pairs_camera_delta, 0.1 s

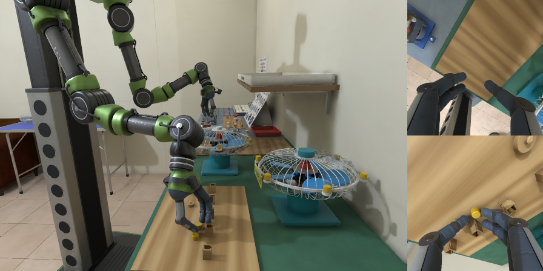R -10 224 627, 34 92 19, 62 -37 69, 22, tips 0 -20 145, 12 19 147, -12 19 147. L 28 -118 1319, 3 97 25, 45 21 -87, 32, tips 0 25 145, 12 -24 146, -12 -24 146. Base. Camera 407, -3 -97 -25

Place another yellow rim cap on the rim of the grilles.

R: position x=+0 y=+2 z=+1 grip=-1 thumb thumb_x=+0 thumb_y=+0 thumb_z=+0 index index_x=+0 index_y=+0 index_z=-1 middle middle_x=+0 middle_y=+0 middle_z=+0 | L: position x=+0 y=+0 z=+0 grip=+1 thumb thumb_x=+0 thumb_y=+0 thumb_z=+0 index index_x=+0 index_y=+0 index_z=+0 middle middle_x=+0 middle_y=+0 middle_z=+0 | base forward=+0 left=+0 turn_left=+0.0
